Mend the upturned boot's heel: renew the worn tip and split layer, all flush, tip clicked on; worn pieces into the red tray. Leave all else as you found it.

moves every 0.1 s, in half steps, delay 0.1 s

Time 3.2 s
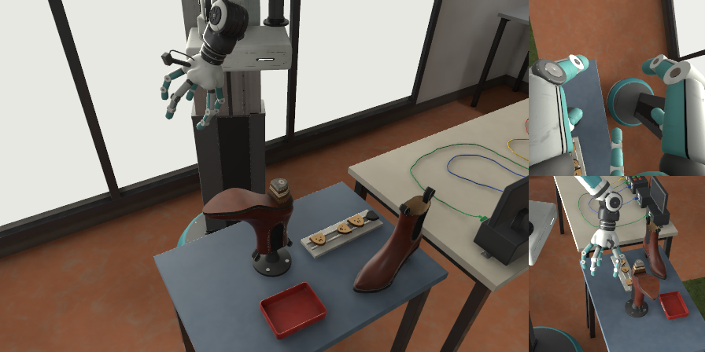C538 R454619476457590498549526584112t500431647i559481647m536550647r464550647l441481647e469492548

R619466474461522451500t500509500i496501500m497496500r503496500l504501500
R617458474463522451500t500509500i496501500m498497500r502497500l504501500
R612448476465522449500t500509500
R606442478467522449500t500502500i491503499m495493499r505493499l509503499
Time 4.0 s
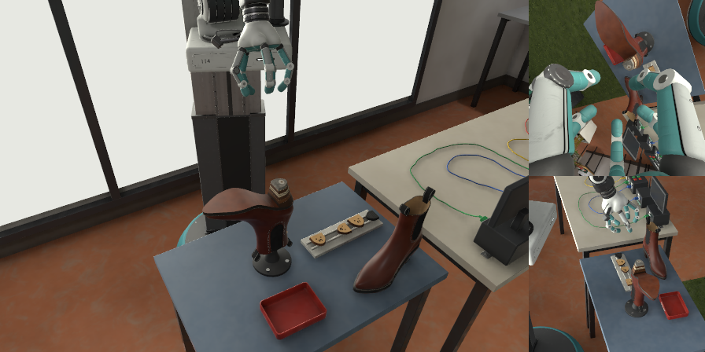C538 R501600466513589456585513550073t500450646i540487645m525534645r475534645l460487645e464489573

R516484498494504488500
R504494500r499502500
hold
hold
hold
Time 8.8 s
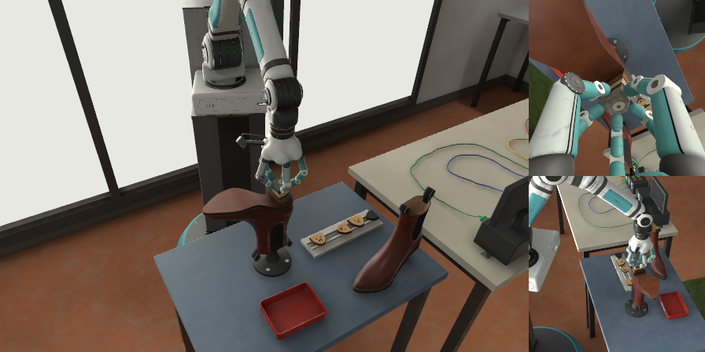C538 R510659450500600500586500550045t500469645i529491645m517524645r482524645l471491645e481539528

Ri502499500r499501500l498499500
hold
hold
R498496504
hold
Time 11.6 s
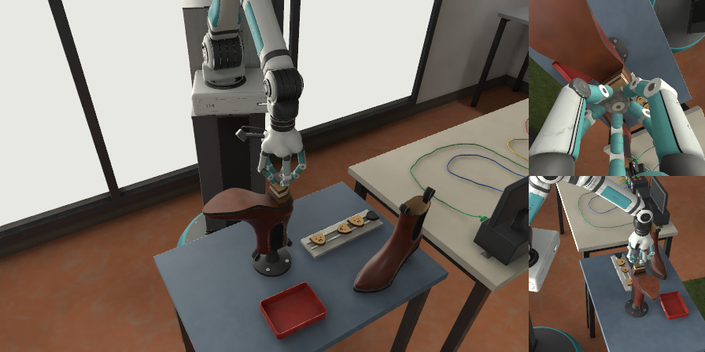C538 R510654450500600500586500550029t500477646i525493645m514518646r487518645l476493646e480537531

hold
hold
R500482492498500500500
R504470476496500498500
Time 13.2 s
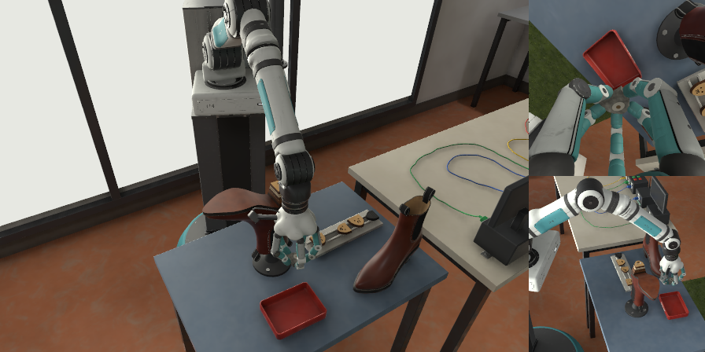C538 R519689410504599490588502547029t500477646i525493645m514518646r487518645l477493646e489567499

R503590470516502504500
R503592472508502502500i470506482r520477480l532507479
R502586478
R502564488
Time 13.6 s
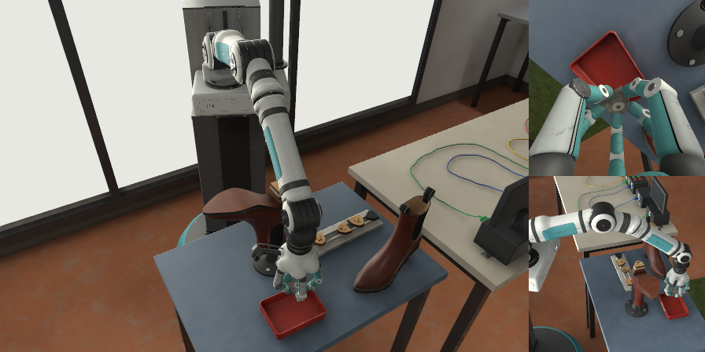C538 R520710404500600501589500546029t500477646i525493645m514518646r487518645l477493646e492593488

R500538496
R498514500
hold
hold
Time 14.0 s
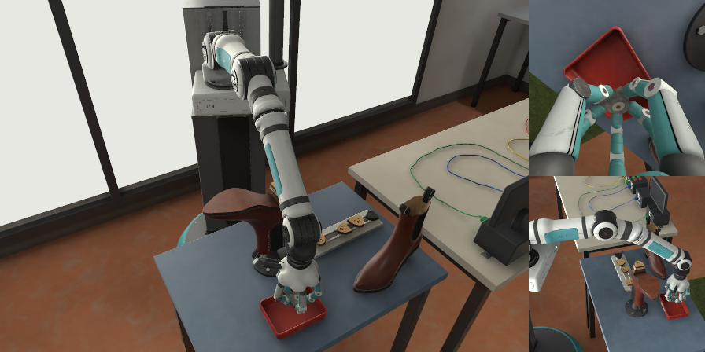C538 R520717402500600500589500546029t500477646i525493645m514518646r487518645l477493646e493602486

R498520502
R496542502
R494552504
R496542502
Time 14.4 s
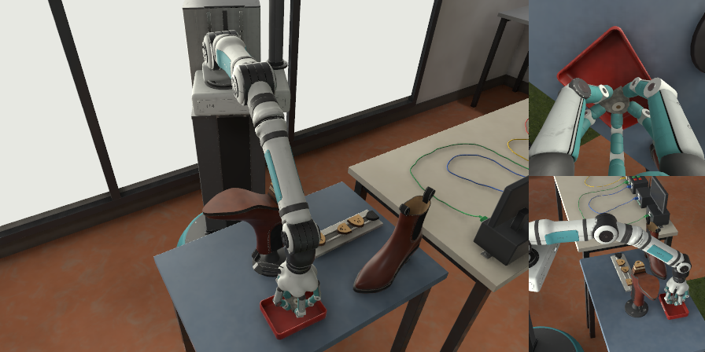C538 R520723402500600500589500546029t500477646i525493645m514518646r487518645l477493646e493606485

R498524504
hold
hold
R498498502
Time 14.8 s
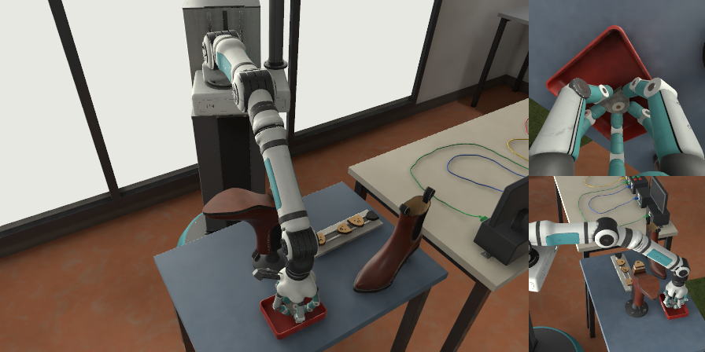C538 R520728402500600500589500546029t500477646i525493645m514518646r487518645l477493646e493611485

Rt500518490i477505487m483481485r516482486l525505485
Rt500506497i491501497m494493496r506494496l509502496
Rt500499500i500500501m500500501r500500501l500500501
R498496502i501500500m500501500r500501500l499500500
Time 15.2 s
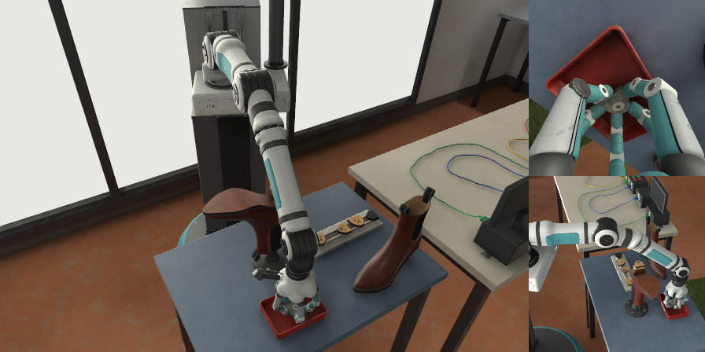C538 R520728402500600500589500546030t500476646i525492646m514519646r487518646l476493646e493611485

hold
Rt500500499i500500499m500500499r500500499l500500499
Rt500497499i502499499m501502499r499502499l498499499
Rt500494500i505498500m504505500r496506500l495498500
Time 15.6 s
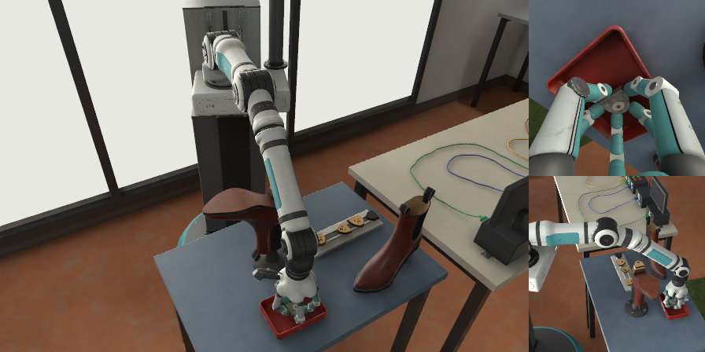C538 R520728402500600500589500546034t500475646i527492646m515520647r486520646l474492646e493611485

Rt500493500i507497500m505507499r495507500l494497500
Rt500496501i504498501m503505501r496505501l497498501
Ri501499501l498499501
Rm500500501l498499501
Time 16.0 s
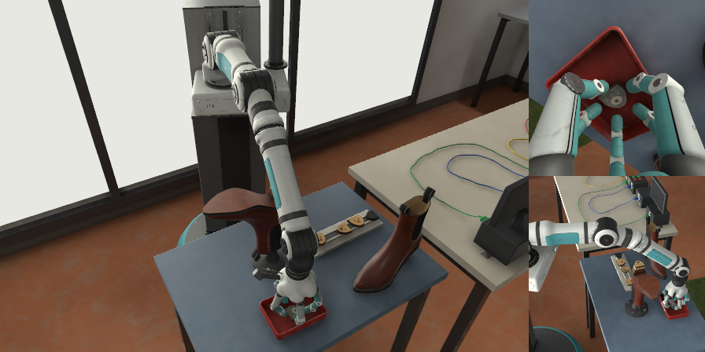C538 R520728402500600500589500546048t500468646i532490647m519527647r481526647l470490647e493611485

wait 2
R498480502t500498500i502500500m501501500r499501500l496499500
R498458502
R498430504t500498500i501500500l498499500
R496414510i499500500
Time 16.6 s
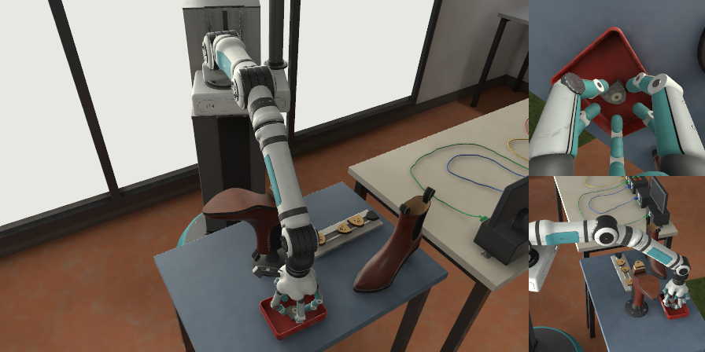C538 R520724402500600500589500546050t500467647i533490647m519527647r480527647l467489647e493607485

R496400516i499500500l501500500
R496394522496498498500
R495396526488498496500
R493400530478498494500
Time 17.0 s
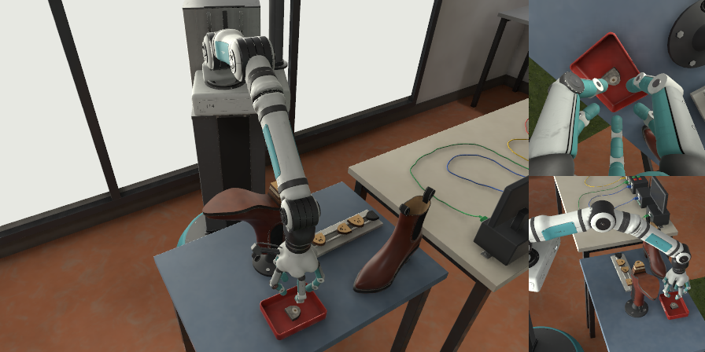C538 R519704405501600498589500546051t500466647i533490647m520527647r480527647l467489647e491588489

R493404534470498491500
R491406536466498489500
R491406542468498489500
R489404546472498489500
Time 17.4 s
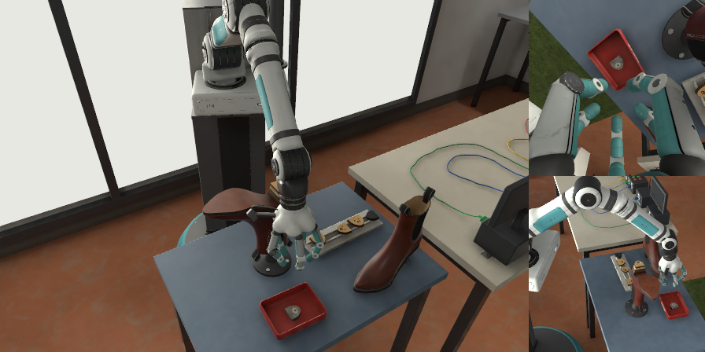C538 R518683411507597478588504547051t500466647i532490647m520527647r480527647l468489647e487561503

R489404552484498494500
R489408558500498500500
R489418566518498506500
R487428576532498511500
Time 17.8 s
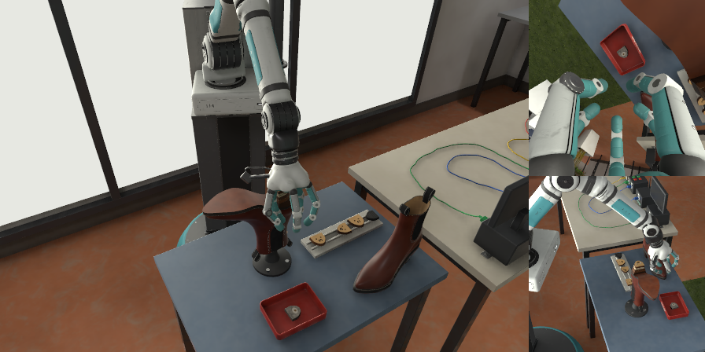C538 R517663422512593466588506548051t500466647i532490647m520527647r480527647l468489647e482544521

R484446586540498513500
R482468596540498513500
R482500590534500511500
R487532572522500508500
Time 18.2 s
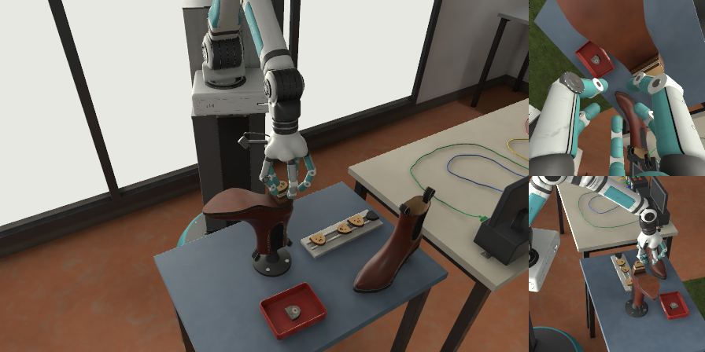C538 R513652440504599489587502550051t500466647i532490647m520527647r480527647l468489647e480538530

R491546546512500504500
R496542520506500502500
R496528506
hold
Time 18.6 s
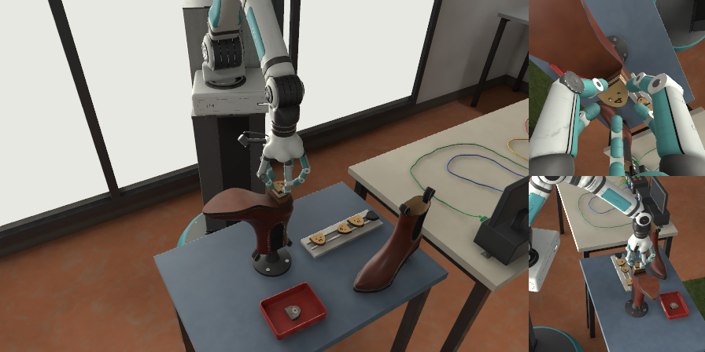C538 R512659451500600500587500550051t500466647i532490647m520527647r480527647l468489647e481538529

hold
hold
R498496500
hold
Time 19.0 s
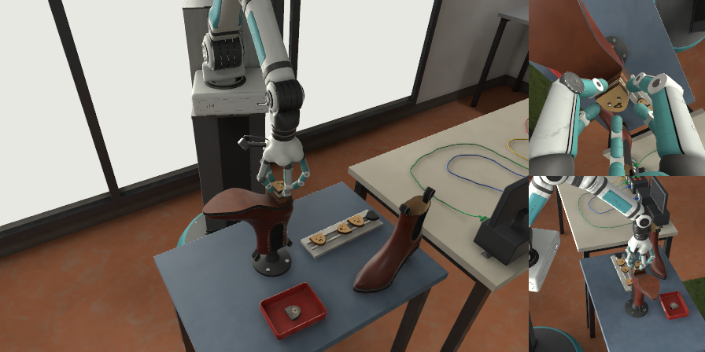C538 R511661451500600500587500550051t500466647i532490647m520527647r480527647l468489647e481539528

hold
hold
Ri491503501l509503501
hold
Ri490503501l509503501
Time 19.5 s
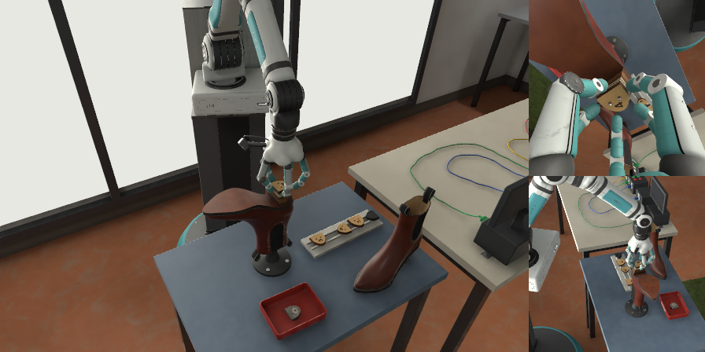C538 R511661450500600500587500550051t500466647i532490647m520527647r480527647l469490647e481539528

Ri489503499l510504499
Ri488503498l512504498
Ri486503497l513504497
Ri486503496l514503496
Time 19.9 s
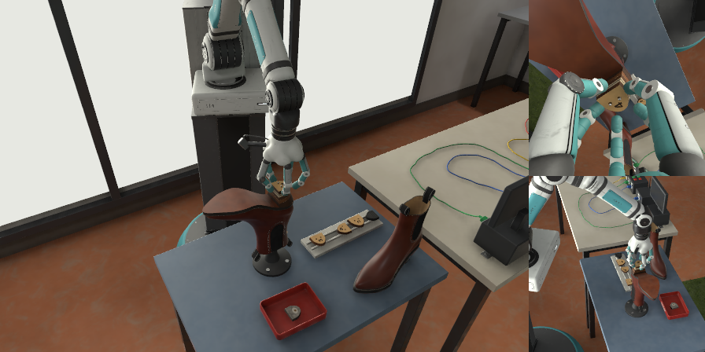C538 R511661450500600500587500550051t500466647i527492650m520527647r480527647l474493649e481539528

hold
Ri485502495
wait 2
R498484504
R500468504
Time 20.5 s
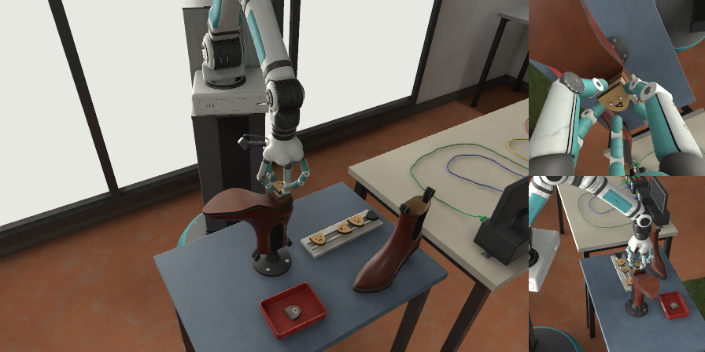C538 R511660450500600500587500550051t500466646i527493651m520527647r480527647l475493650e481539528

R512456508498500498500
R528456515494498498500
R556468525486498494500
R581486536476496488500
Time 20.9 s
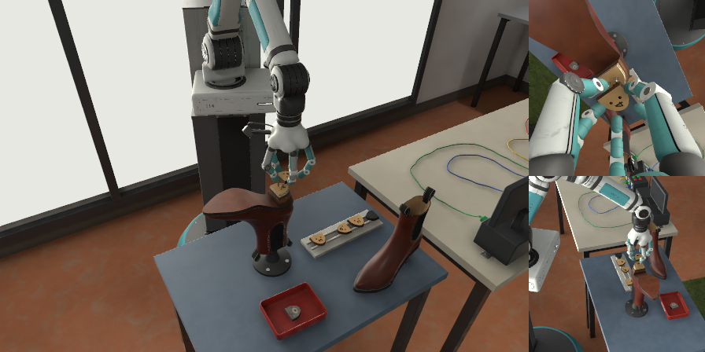C538 R516652452501600497586501551051t500466646i526493651m520527647r480527647l474494650e480536533

R591510542468494479500
R587532542466494475500
R577554539468494475500
R569570535474492480500
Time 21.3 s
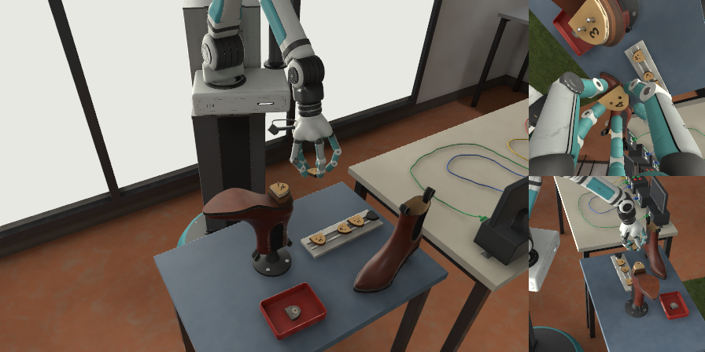C538 R536656460516596475584500554051t500466646i526493651m520527647r480527647l474494650e482533542

R559582531486490488500
R555588527500490496500
R554590525514490506500
R552590525524490516500
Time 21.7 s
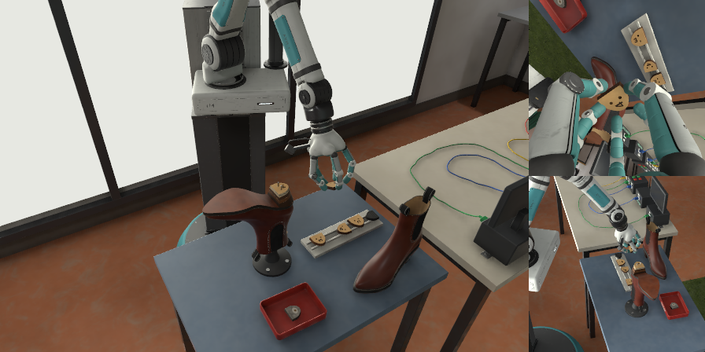C538 R549674466524593471580498559051t500466646i526493651m520527647r480527647l474494650e490537537

R552588525530492525500
R554586525531494527500
R550584523528496523500
R542578519520496518500
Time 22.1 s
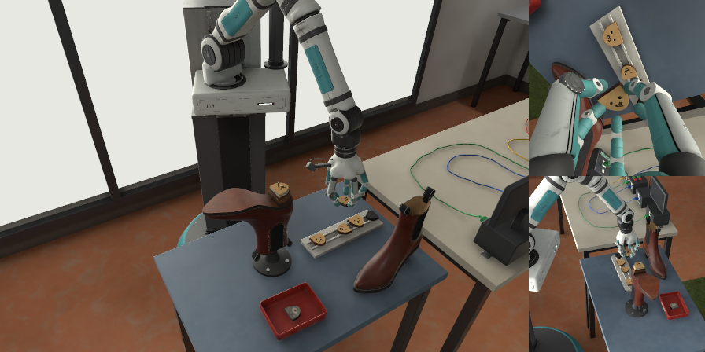C538 R561693472507599492577499563051t500466646i526493651m520527647r480527647l474494650e507551525

R526558512512498510500
R514538508
R502518504500500500500
hold
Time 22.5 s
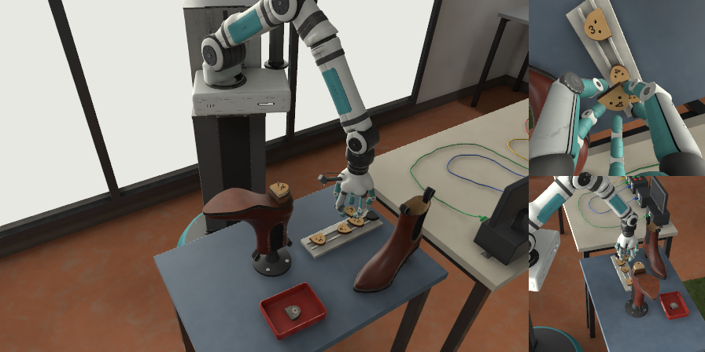C538 R566705474500600500577500564051t500466646i526493651m520527647r480527647l474494650e517564520

hold
hold
hold
R494518504502502498500
R492540506504504496500
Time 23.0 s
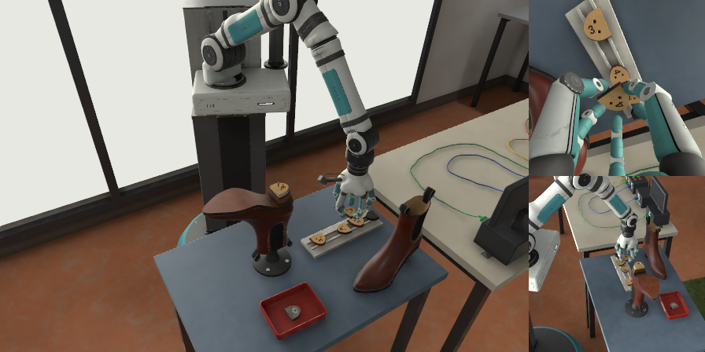C538 R566706474500600500577500564051t500466646i526493651m520527647r480527647l474494650e518565519

R490560504504504496500
R490566504504504496500
R492556504502502496500
R496540504
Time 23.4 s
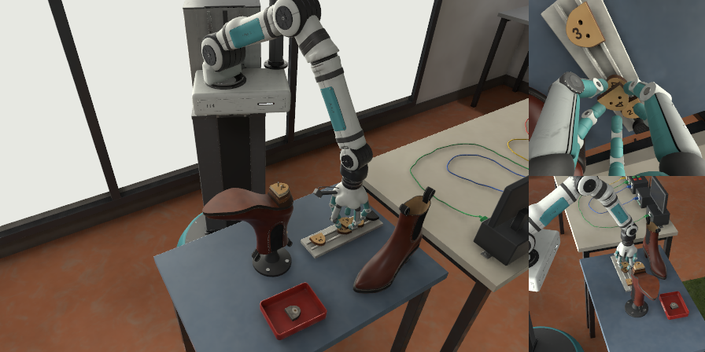C538 R564719475503600503578496562051t500466646i526493651m520527647r480527647l474494650e520572515

R498520504
R498504502
hold
hold
Ri489501496l510501496
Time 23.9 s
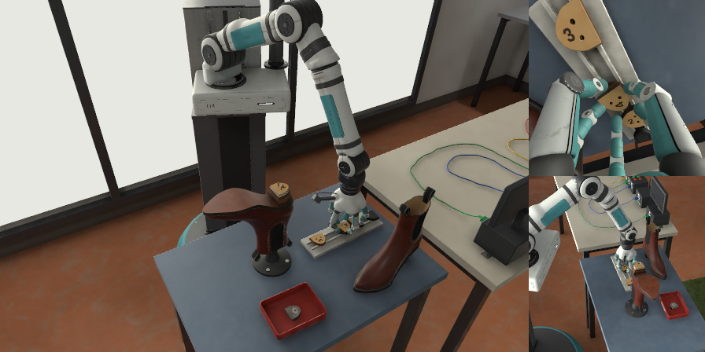C538 R564723475503600503578495562051t500466646i526493651m520527647r480527647l474494650e521576513

Ri496500499l504500499
Ri501500500l499500500
Rt500499500m501501500r499501500
Rt500498500i501500500
Rm501502500r499502500l499499499
Rt500496500i503499499m502503500r498503500l497499499
Rt500498500l497498499
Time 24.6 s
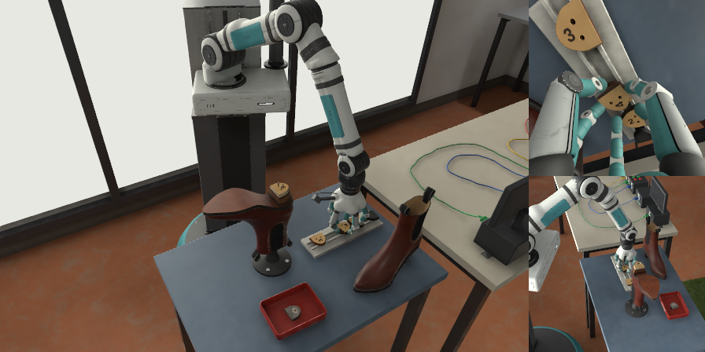C538 R564723475503600503578495562054t500465647i528493651m521528647r479528647l472494650e521576513

Rt500499500i502499499m501501500r499501500l498499500
R498494502i500499498m500499500l500498499
R498476502i500498497m499499500r501499500l499498498
R496456500t500501500i502498497m499498499l497497497
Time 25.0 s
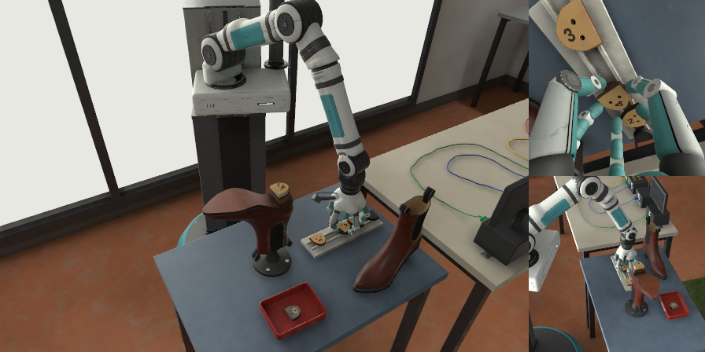C538 R564722475503600503578495562058t500463647i530492649m522530647r478530647l470492649e521575513

R486432496496500496500t500502500i505498498r501498500l495497498
R474418492492502492500i504498499m499499500r501499500l496498499
R462406485484504488500
R456404481478504482500
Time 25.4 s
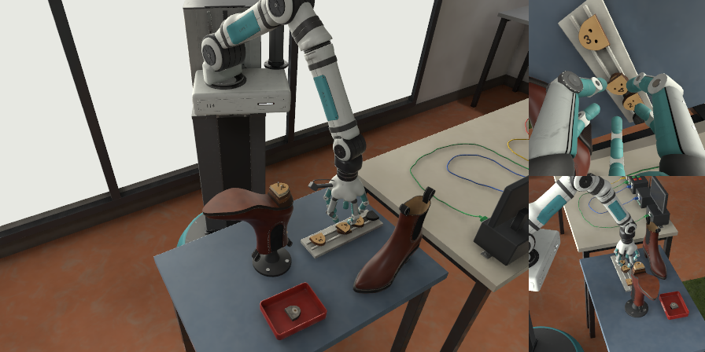C538 R561708473508600499579495561055t500465647i533489647m521528647r479529647l467489647e515565517

R454402479474506480500
R454402479472506479500l501500500
R458402479474506484500
R458402479480508488500
